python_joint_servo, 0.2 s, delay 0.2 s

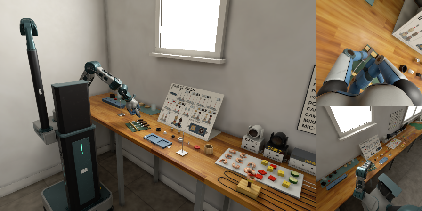R joints 75 74 27 106 -20 24 60, -245 -497 924, -14 -45 -88, -96 30 0, 21, tips 0 -20 158, -23 0 98, 0 20 158, 14 0 132. Torso joints 590. Base. Camera -1471 504 1558, 66 -67 -33, -71 -71 2
arm.servo_j([1.307, 1.287, 0.463, 1.854, -0.346, 0.422, 1.055])
arm.gripper.move(0.021)
arm.move_thumb(0.000, -0.020, 0.158)
arm.move_index(-0.023, 0.000, 0.098)
arm.move_middle(0.000, 0.020, 0.158)
arm.move_ring(0.014, 0.000, 0.132)
torso.move(0.590)
base.move(0.000, 0.000, 0.000)

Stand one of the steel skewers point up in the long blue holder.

arm.servo_j([1.305, 1.287, 0.525, 1.863, -0.335, 0.354, 1.031])
arm.gripper.move(0.022)
arm.move_thumb(0.000, -0.020, 0.157)
arm.move_index(-0.023, 0.000, 0.099)
arm.move_ring(0.017, 0.000, 0.130)
